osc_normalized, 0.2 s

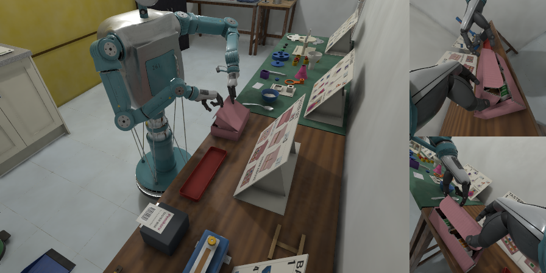R 446 24 130, 17 35 -92, 74 57 35, 28, tips 15 17 124, 15 77 125, 6 43 74. L 460 164 108, 26 -12 -96, -49 84 -24, 29, tips 15 -16 125, 15 -78 125, 7 -44 74. Base. Camera 1002 -772 772, -47 60 -65, 80 60 -2

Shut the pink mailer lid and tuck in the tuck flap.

[-0.005, 0.070, -0.011, 0.160, 0.075, -0.115, 0.41, 0.000, 0.000, 0.000, 0.000, 0.000, 0.000, 0.000, 0.000, 0.000, 0.001, 0.000, -0.007, 0.007, 0.005, -0.030, 0.41, 0.000, 0.000, 0.000, 0.000, 0.000, 0.000, 0.000, 0.000, 0.000, 0.000, 0.000, 0.000]
